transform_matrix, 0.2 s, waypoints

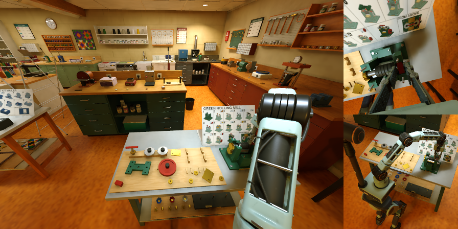R 563 -313 164, 1 0 -100, 15 -99 1, 28. Base. Camera 9 143 679, 84 8 -54, 9 -100 0
matrix: 0.988 0.154 0.005 0.563 0.154 -0.988 -0.005 -0.313 0.004 0.005 -1.000 0.164; gripper: 0.028
base: 0.000 0.000 0.000

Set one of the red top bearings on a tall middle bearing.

matrix: 0.988 0.154 0.005 0.563 0.154 -0.988 -0.006 -0.313 0.004 0.006 -1.000 0.165; gripper: 0.035
